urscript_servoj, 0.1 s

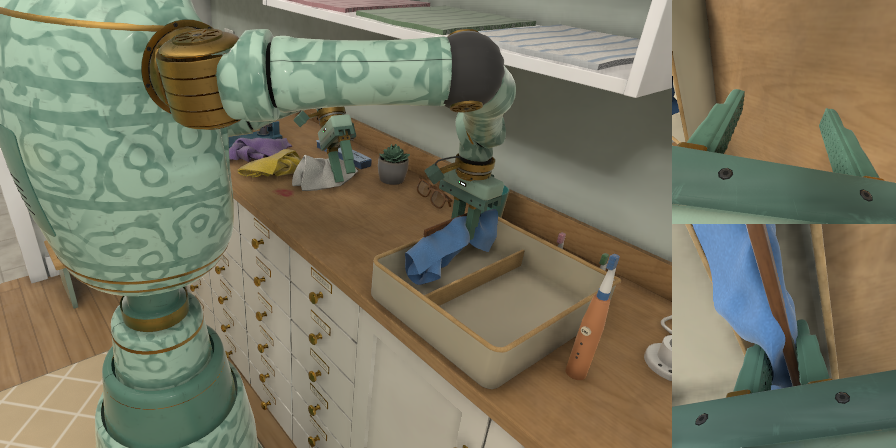R joints 103 40 -129 83 -97 68 -161, 520 -297 100, 0 0 -100, 1 100 0, 20. L joints 40 9 -28 83 102 -120 66, 472 26 111, -14 -60 -78, 18 76 -62, 70. Torso joints 389. Base. Camera -200 -851 600, 52 70 -49, 81 -58 3
servoj([1.8033, 0.6987, -2.2460, 1.4486, -1.6846, 1.1886, -2.8059]) # right
rq_move(208) # right
servoj([0.7014, 0.1523, -0.4959, 1.4567, 1.7838, -2.0926, 1.1450]) # left
rq_move(93) # left
set_torso([0.389])
set_base([0.000, 0.000, 0.0000])

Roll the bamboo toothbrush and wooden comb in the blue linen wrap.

servoj([1.7708, 0.6916, -2.2436, 1.4343, -1.6912, 1.1627, -2.7936]) # right
rq_move(216) # right
